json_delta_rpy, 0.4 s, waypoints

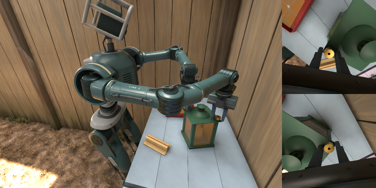R 577 -56 194, 0 1 -100, 91 -42 0, 33. L 429 15 196, 0 1 -100, 58 -81 -1, 33. Base. Camera 385 -665 614, -27 85 -45, 96 27 -6

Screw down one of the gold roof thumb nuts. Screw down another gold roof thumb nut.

{"right": {"position": {"x": 0.6, "y": -0.3, "z": 0.7}, "rotation": {"roll": 0.0, "pitch": 0.1, "yaw": 48.3}, "grip": 0.00}, "left": {"position": {"x": 0.1, "y": 0.1, "z": -0.2}, "rotation": {"roll": -0.5, "pitch": -0.2, "yaw": 48.5}, "grip": 0.00}, "base": {"forward": -0.5, "left": 0.0, "turn_left": 0.0}}
